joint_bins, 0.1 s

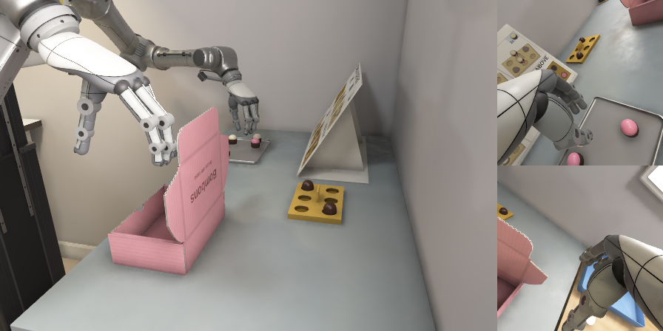R joints 16 27 -10 144 20 -115 33, 490 -276 268, 0 0 -100, 100 0 0, 104, tips 9 -10 133, 25 112 135, 7 113 135, -11 113 131. L joints -13 55 -5 123 59 -55 -13, 451 414 92, 3 -2 -100, -82 57 -4, 36, tips 14 -25 134, 25 -76 136, 7 -77 136, -11 -43 71. Torso joints 834. Base. Camera 773 -688 431, -25 89 -38, 97 26 -2

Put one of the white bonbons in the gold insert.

128 128 128 128 128 128 128 255 128 128 128 128 128 128 128 128 128 128 128 128 120 134 135 122 146 133 108 87 128 128 128 128 128 128 128 128 128 128 128 128 128 128 128 128
